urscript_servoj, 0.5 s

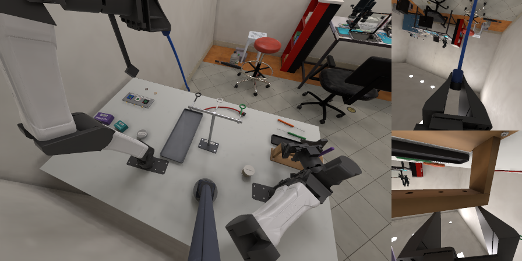R joints -45 -81 172 16 33 -29, 274 -328 913, 96 23 -16, -26 93 -25, 75. L joints 17 -16 46 75 79 2, 278 195 1294, 84 -47 -26, 46 88 -8, 21. Camera -92 17 1432, 52 13 -84, 25 -97 0
servoj([-0.7926, -1.4094, 2.9997, 0.2734, 0.5673, -0.5027]) # right
rq_move(0) # right
servoj([0.3018, -0.2756, 0.8033, 1.3163, 1.3720, 0.0318]) # left
rq_move(184) # left

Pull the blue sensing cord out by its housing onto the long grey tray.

servoj([0.2057, -0.3313, 1.1306, 1.4201, 1.3431, 0.0948]) # left
rq_move(218) # left
